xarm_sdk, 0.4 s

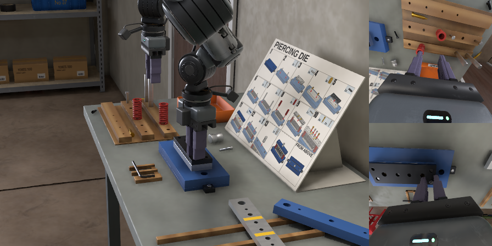R 332 -70 72, 0 0 -100, 22 -98 0, 18. L 323 302 154, 0 0 -100, 0 100 0, 40. Base. Camera -58 -1219 605, 28 89 -35, 96 -29 1
right.set_servo_cartesian([332.3, -69.8, 72.2, 179.9, -0.2, 12.5])
right.set_gripper_position(166)
left.set_servo_cartesian([322.6, 301.6, 154.3, -179.8, -0.1, -179.9])
left.set_gripper_position(363)
base.move(0.0, 0.0, 0.0)

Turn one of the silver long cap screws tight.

right.set_servo_cartesian([332.3, -70.2, 72.3, 179.8, -0.2, 47.3])
right.set_gripper_position(3)
left.set_servo_cartesian([322.6, 301.4, 154.3, -179.7, -0.1, -179.9])
base.move(-0.1, -0.1, 0.0)
